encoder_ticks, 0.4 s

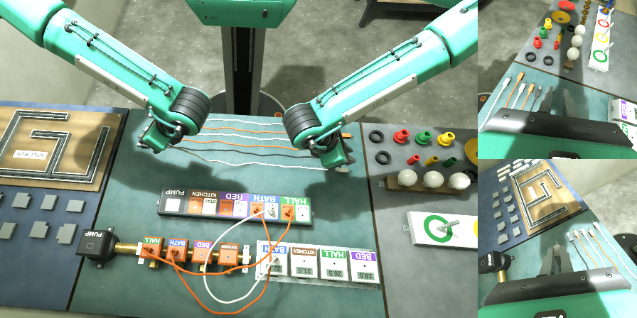R joints 111 21 -124 102 102 -103 1, 525 -203 160, -14 -65 -75, -95 29 -8, 12. L joints 110 31 -129 107 90 -102 -11, 530 299 134, -10 69 -72, 99 16 1, 19. Torso joints 653. Base. Camera 858 50 747, -44 -3 -90, -7 100 0
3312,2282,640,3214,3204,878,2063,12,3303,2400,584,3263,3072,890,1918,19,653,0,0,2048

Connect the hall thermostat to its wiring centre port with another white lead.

3312,2282,640,3214,3204,878,2063,0,3230,2330,527,3269,2985,874,1943,19,653,0,0,2048
